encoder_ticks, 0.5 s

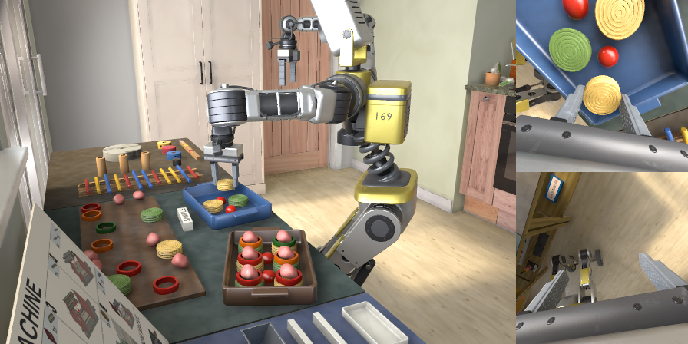R joints -10 128 29 109 -50 91 -147, 349 -308 311, 0 0 -100, 0 -100 0, 110. L joints 98 55 -110 119 -91 72 156, 378 197 57, 0 -8 -100, 100 5 0, 53. Torso joints 344. Base. Camera -219 1364 502, 37 -88 -30, -92 -38 -2
1940,3505,2375,3293,1485,3080,373,110,3159,2677,799,3404,1015,2864,3820,53,344,0,0,2048

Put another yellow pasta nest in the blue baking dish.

1939,3505,2375,3294,1484,3080,373,110,3112,2656,783,3389,968,2824,3837,52,344,0,0,2048
